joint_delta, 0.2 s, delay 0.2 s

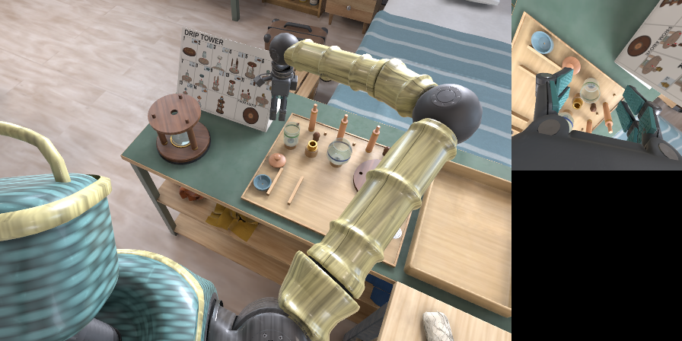R joints 112 43 58 93 108 72 -42, 813 -249 210, 0 4 -100, 100 -8 0, 84. Torso joints 688. Camera 1 -215 1065, 54 3 -84, 3 -100 -2

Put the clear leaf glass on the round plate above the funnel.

R489526470500471490509500
